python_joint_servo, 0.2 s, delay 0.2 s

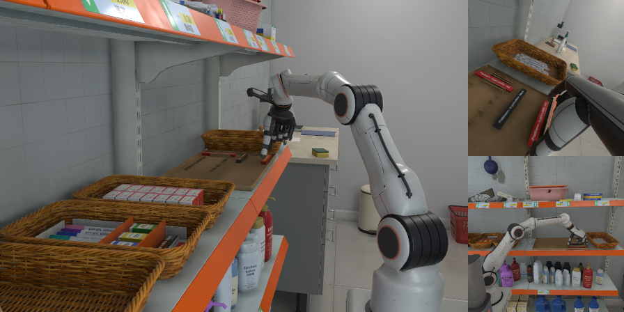R joints 57 33 58 -30 61 25, 486 -668 50, 21 0 -98, 1 -100 0, 99, tips 21 -16 175, 21 148 176, 9 62 105, -14 57 94, -30 55 84. Torso joints 404. Base. Camera 224 1021 357, 22 -96 -19, -97 -23 1
arm.servo_j([0.989, 0.580, 1.006, -0.529, 1.072, 0.438])
arm.gripper.move(0.099)
arm.move_thumb(0.021, -0.016, 0.175)
arm.move_index(0.021, 0.148, 0.176)
arm.move_middle(0.009, 0.062, 0.105)
arm.move_ring(-0.014, 0.057, 0.094)
arm.move_little(-0.030, 0.055, 0.084)
torso.move(0.404)
base.move(0.000, 0.000, 0.000)

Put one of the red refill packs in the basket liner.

arm.servo_j([0.992, 0.582, 1.010, -0.525, 1.053, 0.445])
arm.gripper.move(0.100)
